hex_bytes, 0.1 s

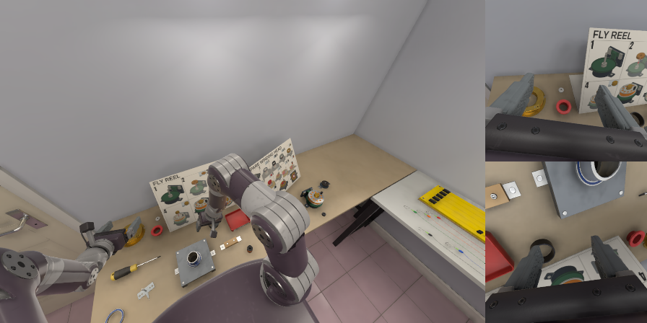R -175 774 355, -33 94 1, -88 -31 -37, 74. L -466 615 293, -16 47 87, 98 1 18, 94. Base. Camera 886, 0 69 73, 100 0 0

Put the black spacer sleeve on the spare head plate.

7D07D68167E57F59B6369800800800800800800000800800800
